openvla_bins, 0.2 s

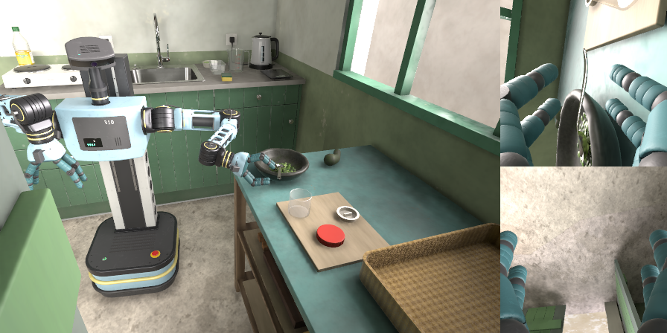R -554 45 881, -2 87 50, 99 -6 15, 112, tips 19 -66 131, 19 66 131, -19 66 131, -19 -66 131. L 65 23 1070, 95 31 -2, -29 92 27, 43, tips 18 29 131, 19 -30 131, -19 -30 131, -19 30 131. Base. Camera 633, 2 -87 -50

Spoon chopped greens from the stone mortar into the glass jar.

128 128 128 128 128 128 255 128 128 128 128 128 128 128 128 128 128 128 128 135 130 128 128 128 128 58 128 127 128 128 130 128 128 130 128 128 126 128 128 128 128
